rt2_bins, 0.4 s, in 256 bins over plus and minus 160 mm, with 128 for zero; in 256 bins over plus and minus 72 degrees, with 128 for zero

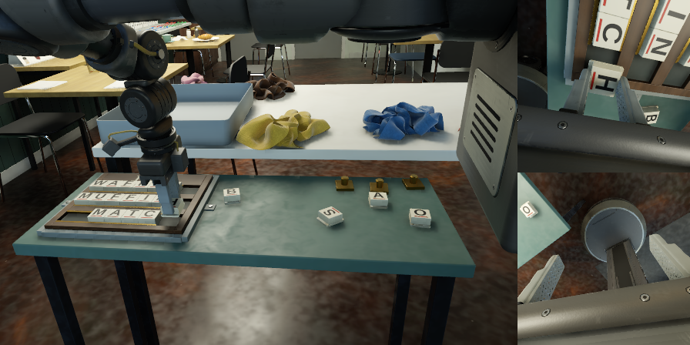R 322 -77 330, 0 0 -100, -26 -97 0, 110. L 327 628 62, 11 1 -99, 99 11 11, 33. Base. Camera -294 274 437, 87 24 -42, 25 -97 -5

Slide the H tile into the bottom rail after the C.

0 128 128 128 128 128 128 0 127 130 128 128 128 128 202 128 128 128
